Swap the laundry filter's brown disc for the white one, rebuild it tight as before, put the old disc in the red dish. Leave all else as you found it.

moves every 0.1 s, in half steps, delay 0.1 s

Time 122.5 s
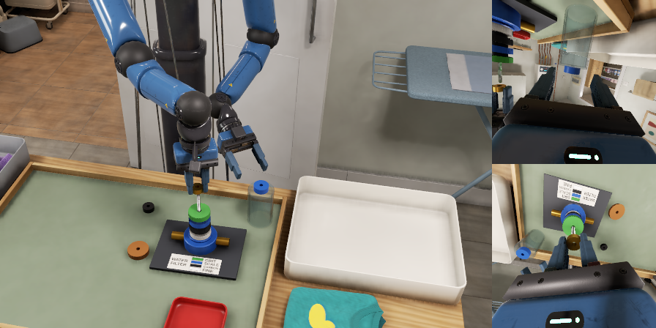C539 R477728510500600500404500471025e433679576 L509746548543534416589500545068e516707668

hold
hold
L500500500
hold
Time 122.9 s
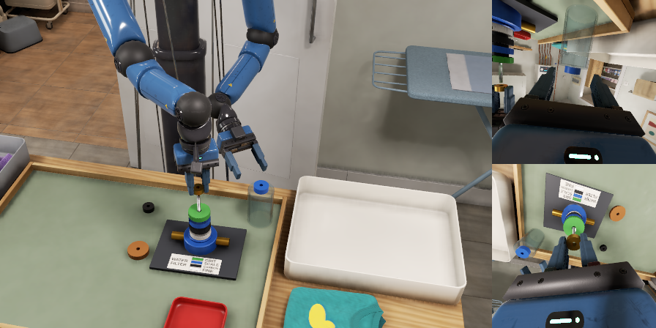C539 R477729509500600500404500471025e433679576 L509746548542534416589500545068e516707668

hold
R500506500
R500514500498500500500
R500518500
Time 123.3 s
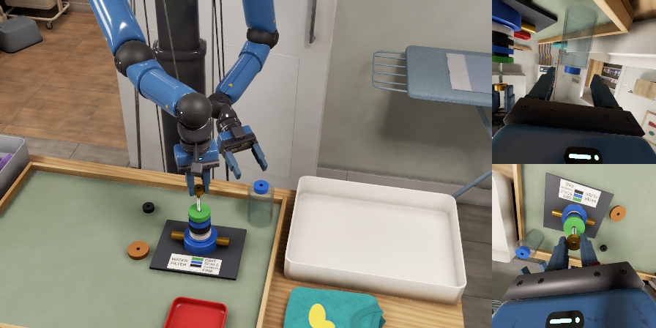C539 R477730509500600500404500471025e433679576 L509746548542534416589500545068e516707668

R500520502
R500530500
R500542500
R498542500
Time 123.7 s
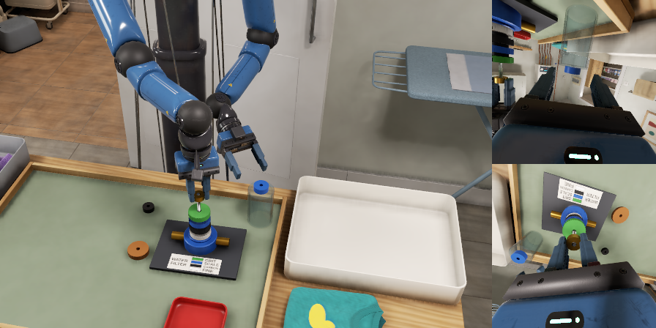C539 R477737510500600500404500471025e433680577 L509746548542534416589500545068e516707668

R498538500
R500528500
R500516500500508500500
R500506500500546500500
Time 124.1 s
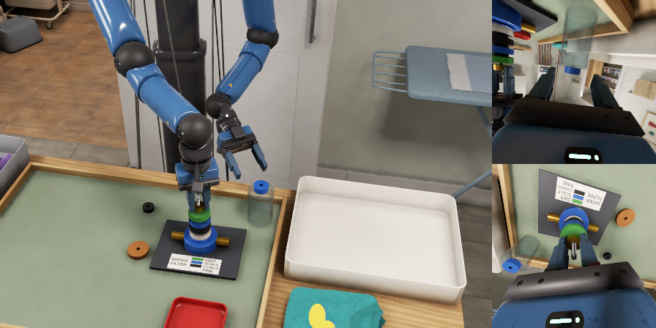C539 R477743510500600500404500473025e433680577 L509746548542534416589500545068e516707668

R500502500500588500500
R500502500500606500500
R500502500500608500500
R500502500500608500500
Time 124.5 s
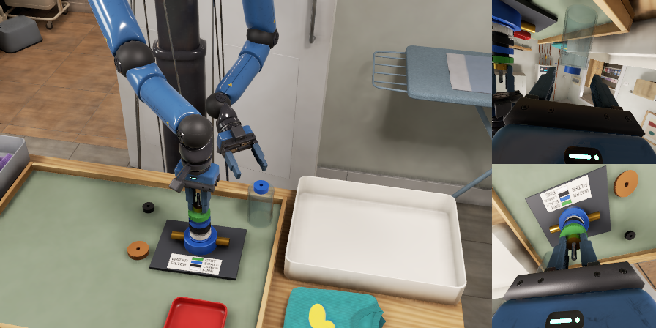C539 R476743510500600500411500546025e433679576 L509746548542534416589500545068e516707668

R500502500498608500500
R500502500498610500500
R500502500500610500500
R500502500500608500500
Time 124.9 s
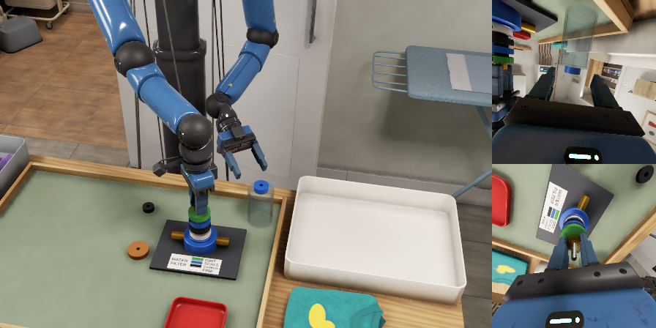C539 R476744510500600500474500597025e433679576 L509746548542534416589500545068e516707668

R500502500498608500500
R500502500498610500500
R500502500500610500500
R500502500498608500500
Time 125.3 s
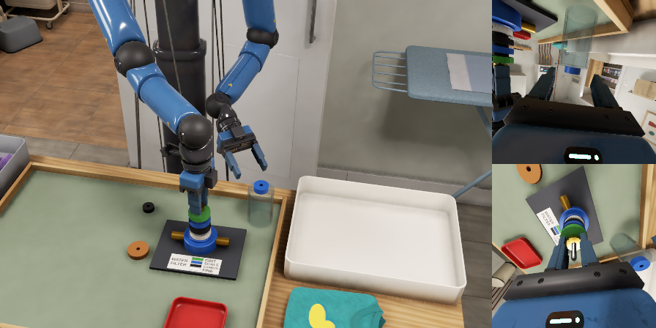C539 R476744510500600500554500584025e433679576 L509746548542534416589500545068e516707668

R500500500498608500500
R500500500500610500500
R500500500500610500500
R500500500498608500500
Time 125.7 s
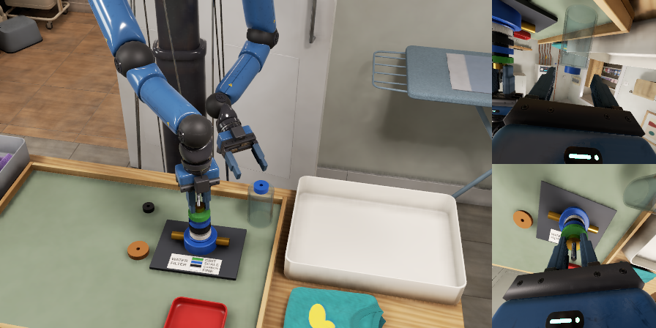C539 R476744510500600500599500516025e433680577 L509746548542534416589500545068e516707668

R500500500498608500500
R500500500500610500500
R500500500500610500500
R500500500498608500500
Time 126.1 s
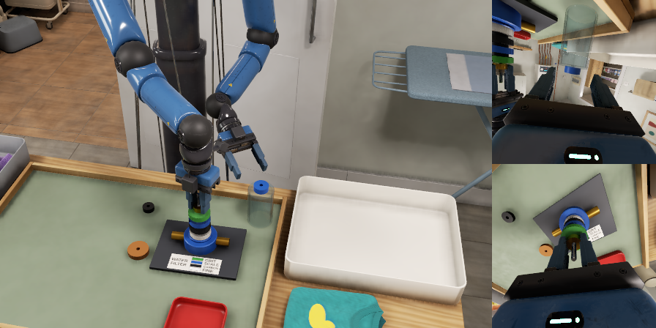C539 R477744510500600500578500437025e433679577 L509746548542534416589500545068e516707668

R500500500498610500500
R500500500498610500500
R500500500498610500500
R500500500498610500500
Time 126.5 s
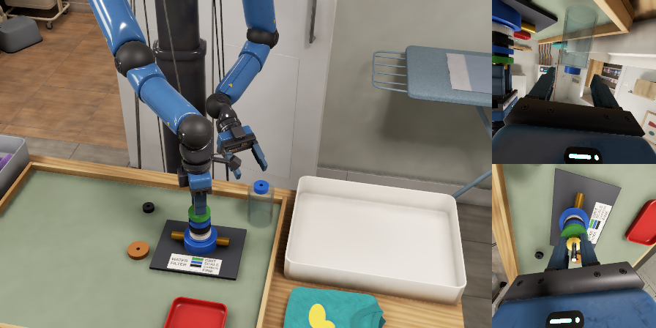C539 R477744510500600500506500400025e433679576 L509746548542534416589500545068e516707668

R500500500498602500500
R500500500498562500500
R500498500498520500500
hold
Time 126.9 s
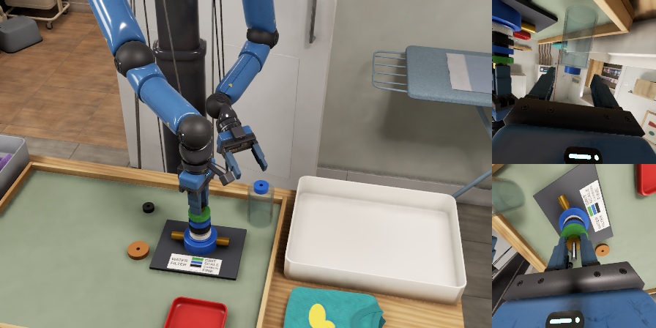C539 R477744510500600500458500409025e433679576 L509746548542534416589500545068e516707668

hold
R500500500498500500512
hold
hold
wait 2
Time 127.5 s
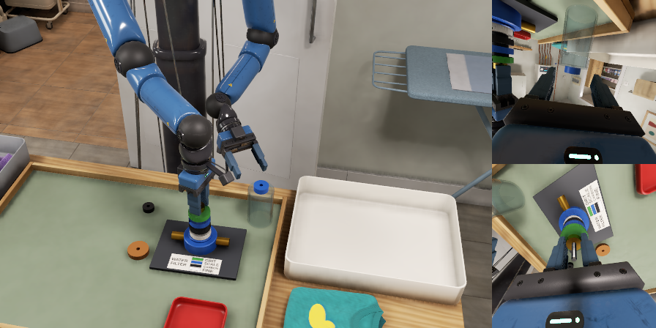C539 R477744510500600500458500409037e433680577 L509746548542534416589500545068e516707668

hold
R500498500500476500500
R500498500500432500500
R500500500500400500500
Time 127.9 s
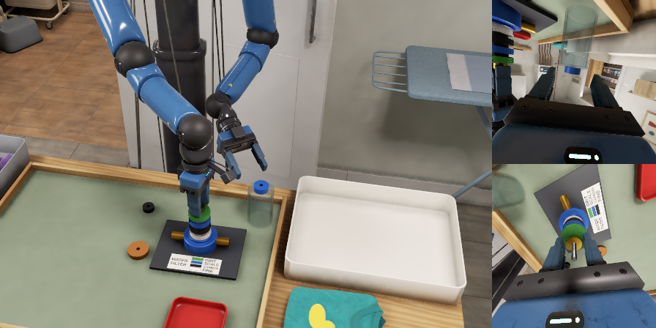C539 R477744510500600500481500402037e433680577 L509746548542534416589500545068e516707668

R500500500500392502500
R500500500500392502500
R500500500502392500500
R498500500502390500500
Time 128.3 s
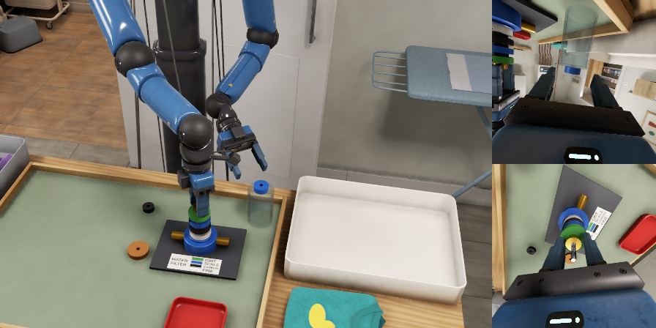C539 R477744510500600500560500420037e433679577 L509746548542534416589500545068e516707668

R498498500500390500500
R500498502500392500500
R500500502500392500500
R500500500500390500500
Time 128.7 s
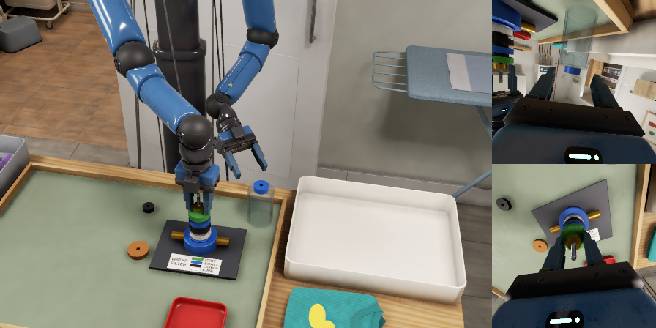C539 R477744510500600500600500491037e433680577 L509746548542534416589500545068e516707668

R500500500500390502500
R500500500500392502500
R500500500502392500500
R500498500502390500500
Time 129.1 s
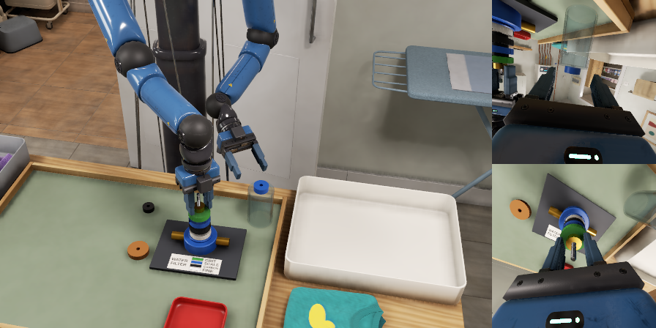C539 R477744510500600500573500568037e433679576 L509746548542534416589500545068e516707668

R500498500500390500500
R500500500500392500500
R500500502500392500500
R500498500500390500500
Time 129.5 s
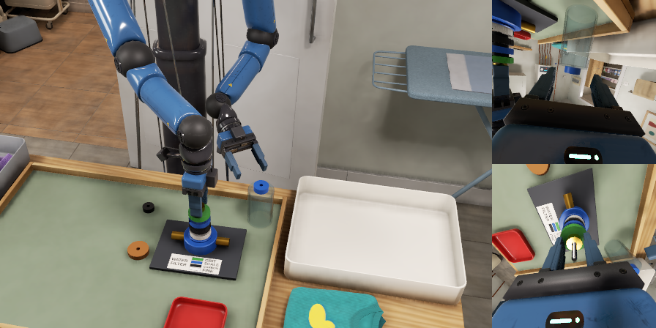C539 R477744510500600500499500600037e433679577 L509746548542534416589500545068e516707668

R500500500500390500500
R500500500500392500500
R500500502500392500500
R500500500500390500500
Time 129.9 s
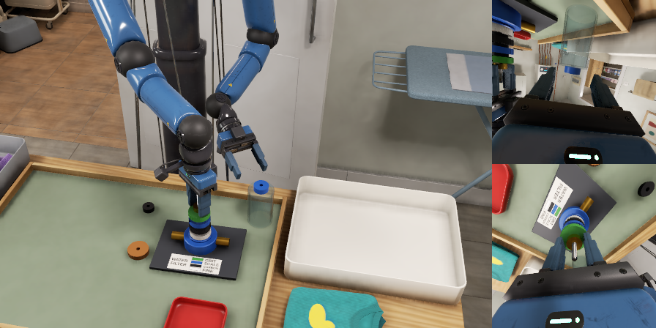C539 R477744510500600500425500566037e433680577 L509746548542534416589500545068e516707668

R500500500500390500500
R500498500500416500500
R500498500500460500500
hold
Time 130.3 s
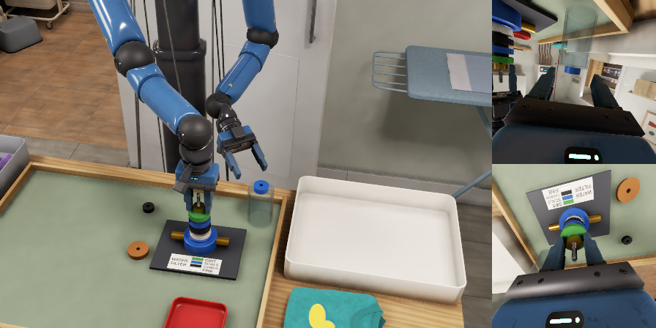C539 R477744510500600500401500512037e433679576 L509746548542534416589500545068e516707668

hold
R500500502500502500463
hold
hold
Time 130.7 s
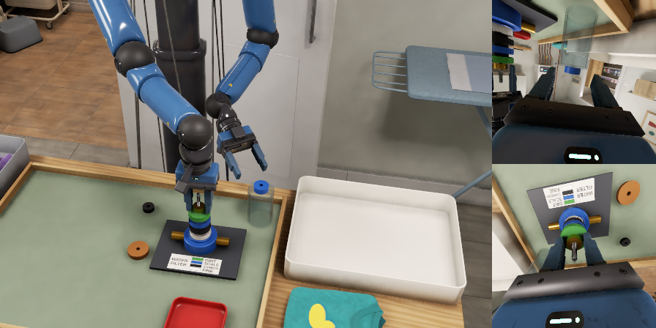C539 R477744510500600500401500513037e433680577 L509746548542534416589500545068e516707668

hold
hold
R500500500
R500500500500506500500
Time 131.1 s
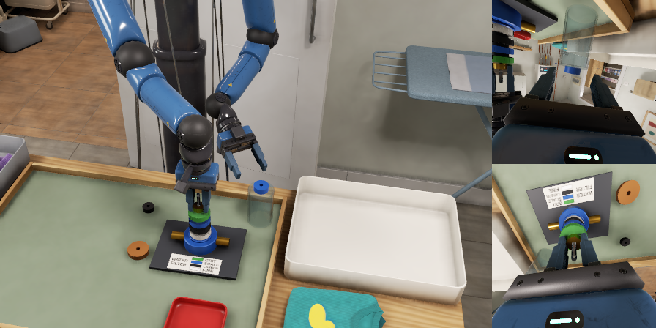C539 R477744510500600500401500513027e433680577 L509746548542534416589500545068e516707668

R500500500500546500500
R500500500500588500500
R500502500500606500500
R500502500498608500500
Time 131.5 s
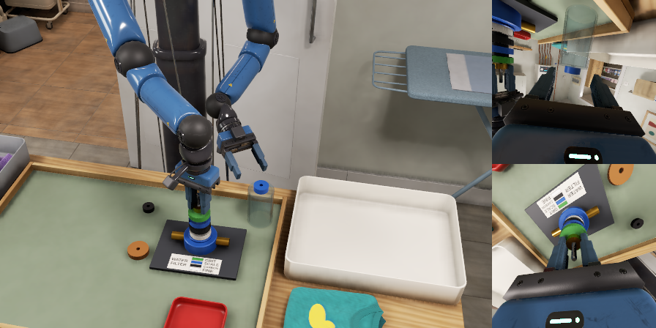C539 R477744510500600500422500563027e433679576 L509746548542534416589500545068e516707668

R500500500498610500500
R500500500500610500500
R500500500500608500500
R500500500498608500500
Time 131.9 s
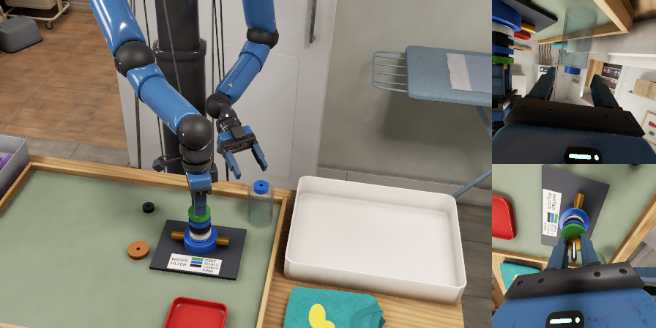C539 R477744510500600500494500600027e433679577 L509746548542534416589500545068e516707668

R500500500498610500500
R500500500498610500500
R500500500498610500500
R500500500498610500500
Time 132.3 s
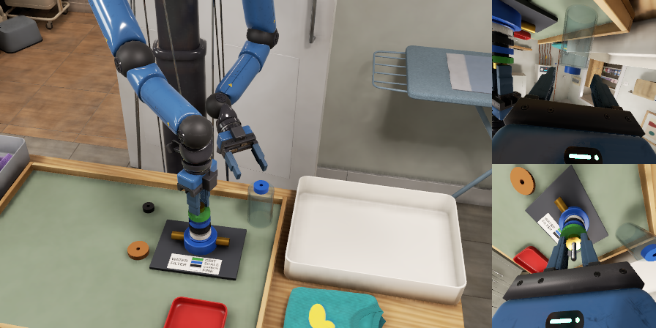C539 R477744510500600500571500571027e433679576 L509746548542534416589500545068e516707668

R500500500498608500500
R500500500498608500500
R500500500498610500500
R500500500498610500500
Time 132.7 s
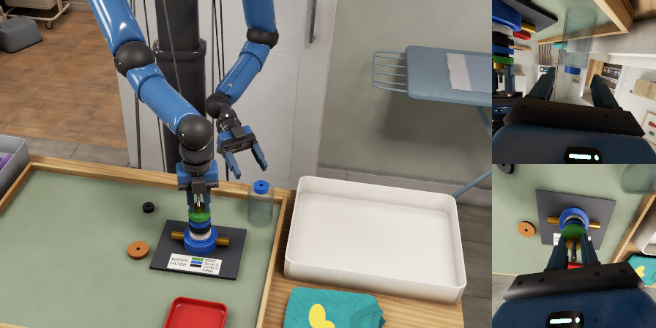C539 R477744510500600500600500495027e433679577 L509746548542534416589500545068e516707668

R500500500500608500500
R500500500500608500500
R500500500498610500500
R500500500498610500500
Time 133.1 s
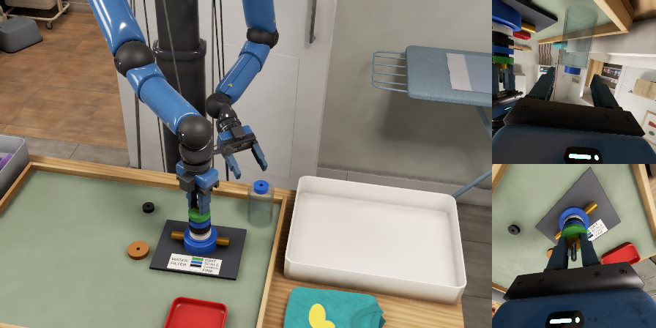C539 R476744510500600500563500423027e433680577 L509746548542534416589500545068e516707668

R500500500500610500500
R500500500500610500500
R500500500498608500500
R500500500498600500500
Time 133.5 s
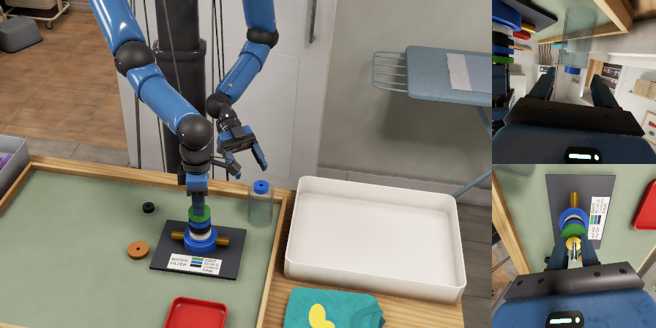C539 R476744510500600500485500401027e433679576 L509746548542534416589500545068e516707668

R500500500500564500500
hold
hold
R500500500498500500500
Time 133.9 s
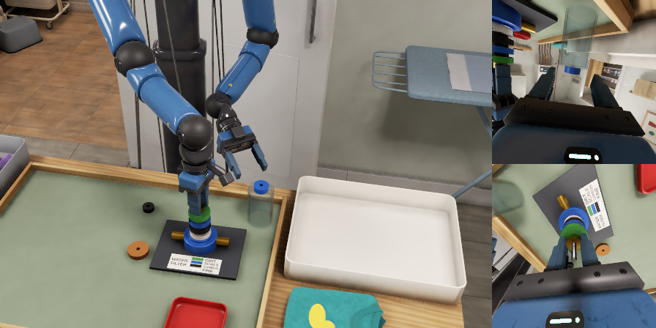C539 R476744510500600500458500409027e433679576 L509746548542534416589500545068e516707668

hold
hold
R500500500500500500510
hold
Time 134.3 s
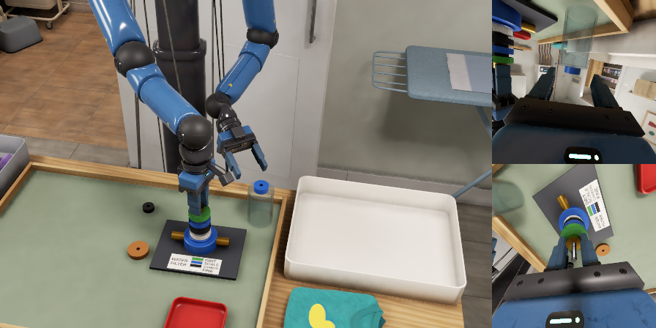C539 R476744510500600500458500409027e433679576 L509746548542534416589500545068e516707668

hold
hold
hold
hold
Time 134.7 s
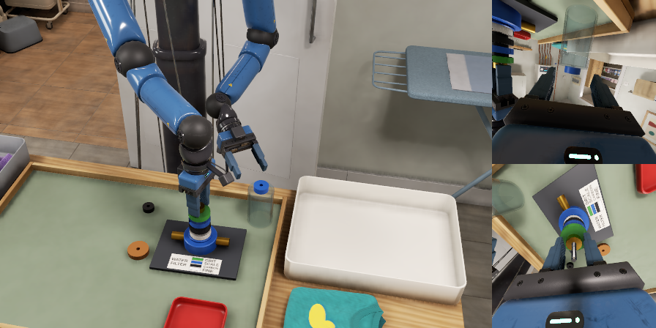C539 R476744510500600500458500409037e433679577 L509746548542534416589500545068e516707668

R500500500500492500500
R500500500500454500500
R500500500500412500500
R500500500500394500500
